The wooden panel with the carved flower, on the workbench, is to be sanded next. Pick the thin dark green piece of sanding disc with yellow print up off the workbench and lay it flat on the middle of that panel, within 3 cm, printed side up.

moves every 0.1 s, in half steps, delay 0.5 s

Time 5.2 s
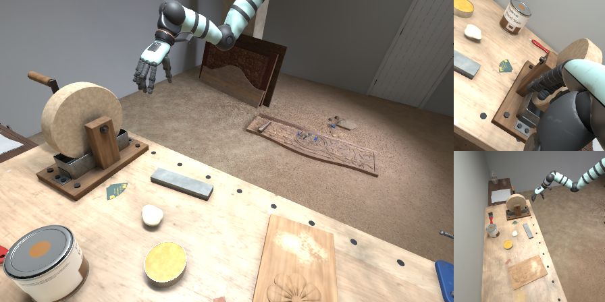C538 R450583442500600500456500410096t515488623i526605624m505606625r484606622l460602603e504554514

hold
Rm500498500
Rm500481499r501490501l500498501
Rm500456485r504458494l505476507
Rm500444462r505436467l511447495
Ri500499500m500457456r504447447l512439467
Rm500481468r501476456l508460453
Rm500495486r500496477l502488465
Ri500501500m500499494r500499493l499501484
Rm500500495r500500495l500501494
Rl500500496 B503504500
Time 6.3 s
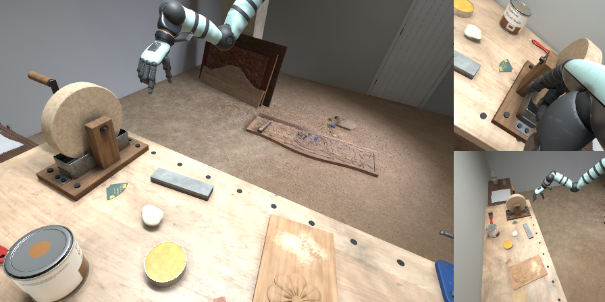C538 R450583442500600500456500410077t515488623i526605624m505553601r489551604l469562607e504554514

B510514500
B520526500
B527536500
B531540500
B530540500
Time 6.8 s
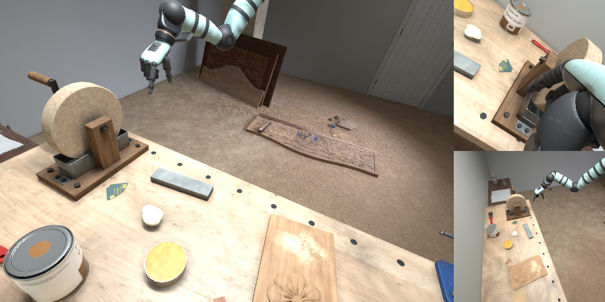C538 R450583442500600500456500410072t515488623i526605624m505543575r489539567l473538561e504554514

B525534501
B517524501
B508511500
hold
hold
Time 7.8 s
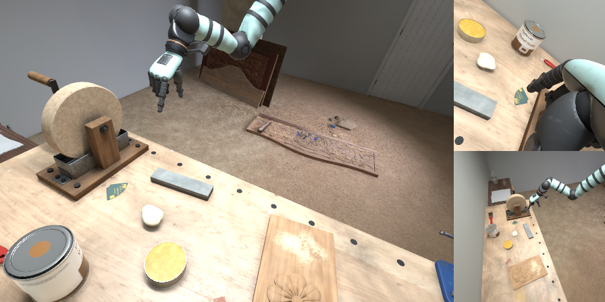C538 R465583413500600500456500410072t515488623i526605625m505544574r489540566l473537560e518554485

R477470446487516493500t500509501i499491501
R470462432483520493500t500510500i499490500
R463458425479524492500t500510500i499490499
R457454421479526492500t500511495i499490494
R455454426479530492500t500507496i500494495
R456456430479530492500t500505493i500495493
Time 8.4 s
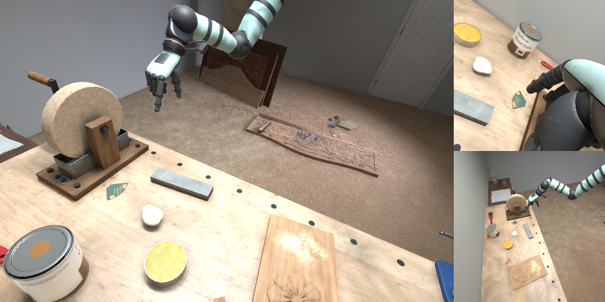C538 R463581409502600497452498412068t515490624i526602626m505544574r489540566l473537560e517553484

R456460436481530492500t500505499i500496500
R455460442483532491500t501515499i499486498m500500497r500500498l500500498
R457464450483534493500t500501498i500500499m500499500r500500499l500501500
R458468456485534493500t500507498i499493497m500500499r500500498l500500499
R463472463487534493500t500512497i499489497m500500497r500500497l500500498
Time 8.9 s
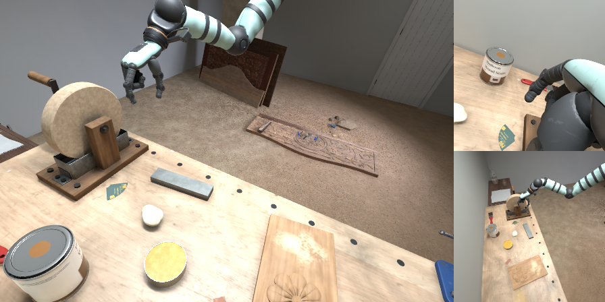C538 R453569388508597478433489427043t515507621i524585621m505544574r489540566l473537560e514547475

R463474469487534493500t500495499i501505499m500501501r500500501l500500501
R470480475489536493500i501509500m500500502l500500501
R472482480492536495500
R481488488493536493500
R486490495495536492500
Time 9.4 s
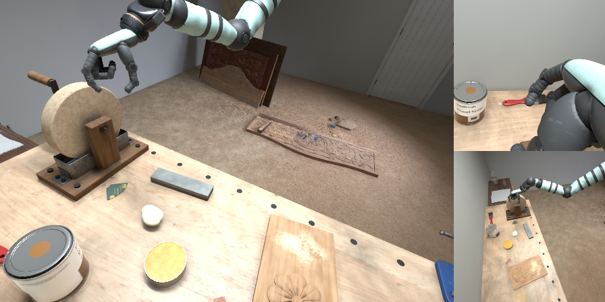C538 R441559372508592461413487452031t516515617i524579618m505543573r489540565l473538559e513540464

R494492501497536492500
R501498506499536492500
R509500511501536492500
R515500515503536492500
R524504518503534492500
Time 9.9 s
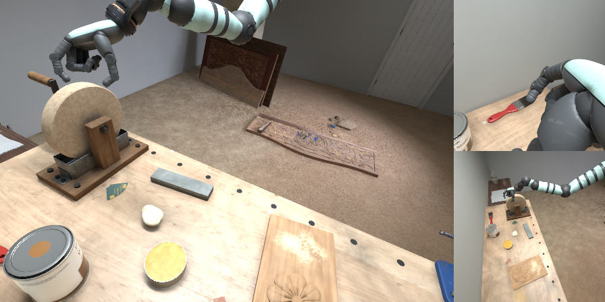C538 R433553365501587451402492484038t516510616i524582617m505543574r489540566l473538559e515533454

R528504520503530492500
R528504520505526492500
R525502516505522493500
R521502512504516496500
R515502509502510496500
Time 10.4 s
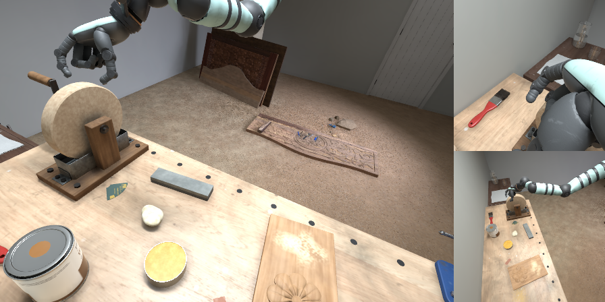C538 R433552367491587451402500518038t516510616i524583617m505543574r489540566l473538559e519524443

R507500505502506498500
hold
hold
hold
hold
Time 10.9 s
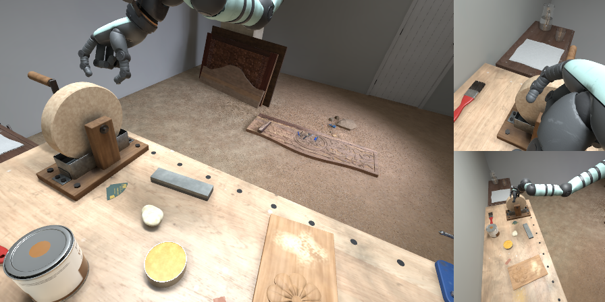C538 R440553372486589456408505540038t516510616i524583617m505543574r489540566l473538559e523519437

R500504500
R500512500e500512500
R500522500e500522500
R500528500e500530500
R500534500e500536500
R500542500e500542500
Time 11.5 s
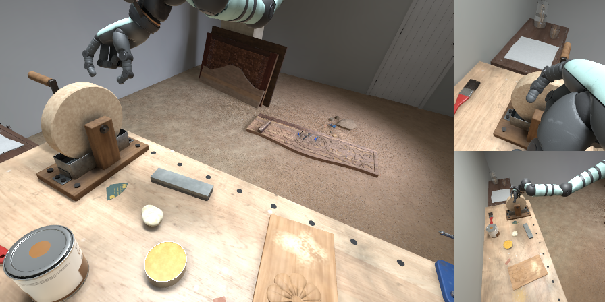C538 R441553373486589457409506542038t516510616i524583617m505543574r489540566l473538559e523517436

R500550500e500546502
R500550500e502546502
R500546500e500544502
R500540500e500542500
R500538500e500540500
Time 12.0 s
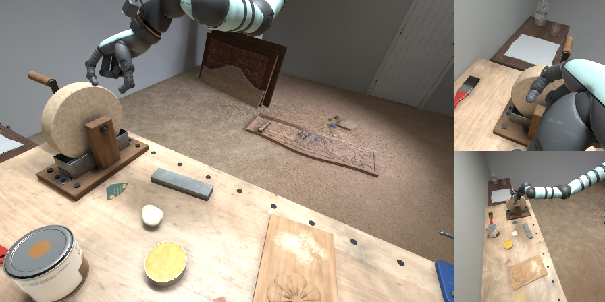C538 R441560373486589457409506542038t516510616i524583617m505543574r489540566l473538559e524524436

R500540500e500540500
R500538500e500538500
R500536500e500538500
R500538500e500540500
R500540500e500540500
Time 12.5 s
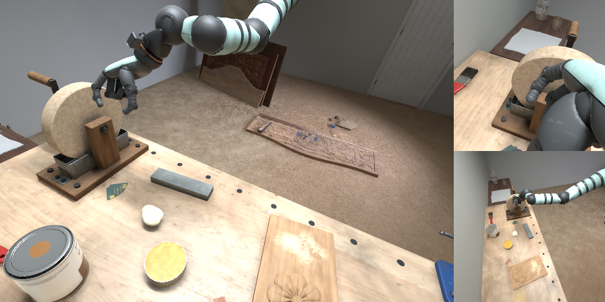C538 R441573373486589457409506542038t516510616i524583617m505543574r489540566l473538559e524536436

R500542500e500540500
R500540500e500540500
R500538500e500538500
R500536500e500538500
R500538500e500540500
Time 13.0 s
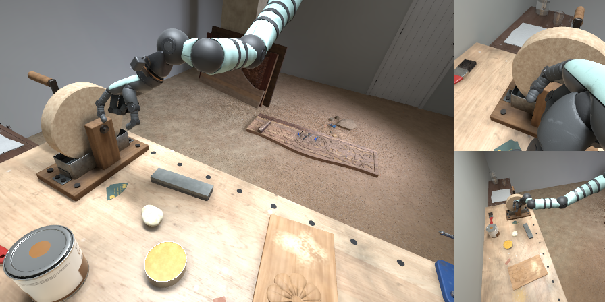C538 R441584373486589457409506542038t516510616i524583617m505543574r489540566l473538559e524548436

R500542500e500542500
R500544500e500542500
R500542500e500540500
R500538500e500538500
R500536500e500538500
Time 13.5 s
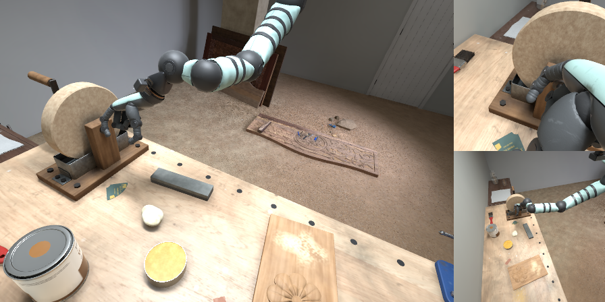C538 R441595373486589457409506542038t516510616i524583617m505543574r489540566l473538559e524558436

R500538500e500538500
R500538500e500538500
R500536500e500538500
R500536500e500538500
R500538500e500538500
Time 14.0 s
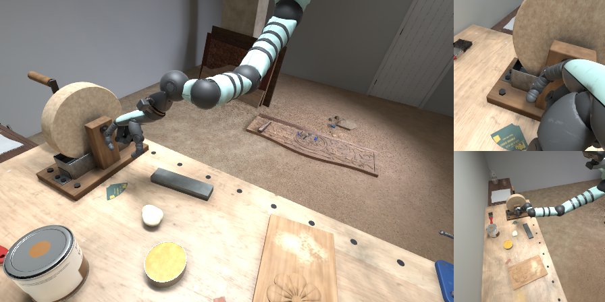C538 R441606373486589457409506542038t516510616i524583617m505543574r489540566l473538559e524570436

R500538500e500538500
R500534500e500536498
R500524500e500530496
R500516500e500520498
Re500508498
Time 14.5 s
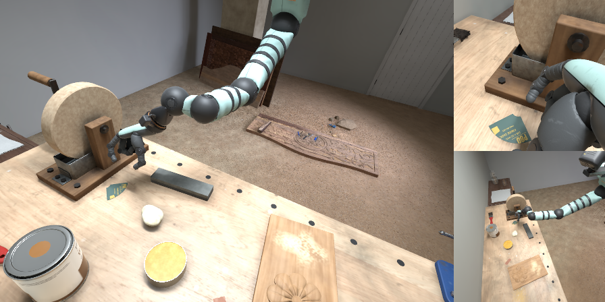C538 R441617373486589457409506542038t516510616i524583617m505543574r489540566l473538559e524581436

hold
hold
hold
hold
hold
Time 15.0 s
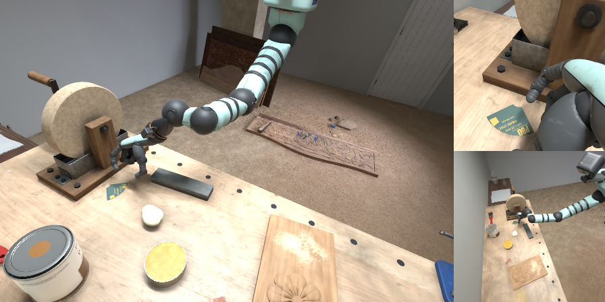C538 R441625373486589457409506542038t516510616i524583617m505543574r489540566l473538559e523589436

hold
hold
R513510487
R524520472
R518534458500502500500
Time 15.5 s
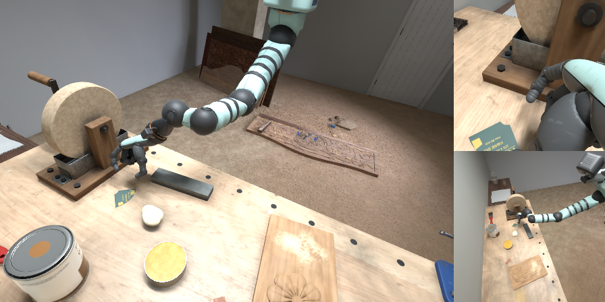C538 R441625373486589457409506542038t516510616i524583617m505543574r489540566l473538559e523589436

R506546453
R499550464500502500500
R496548480
R495536492
R498524498
